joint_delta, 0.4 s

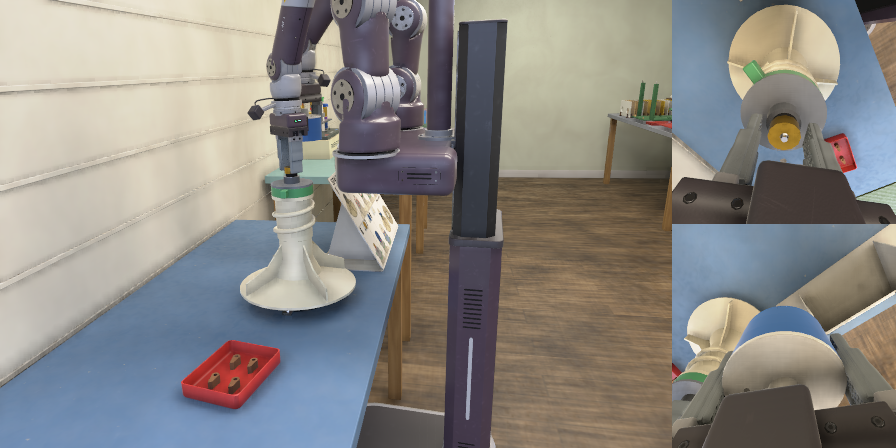R joints 1 -7 22 125 -1 39 20, 320 -196 393, 1 -1 -100, -36 -93 0, 90. L joints -35 0 30 123 0 28 -96, 277 38 335, -1 0 -100, -76 65 1, 44. Torso joints 778. Base. Camera -159 1135 548, 28 -92 -29, -96 -28 -4

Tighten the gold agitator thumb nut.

R366494509514499484511490 L563452474526500548438500 T503 B500500500
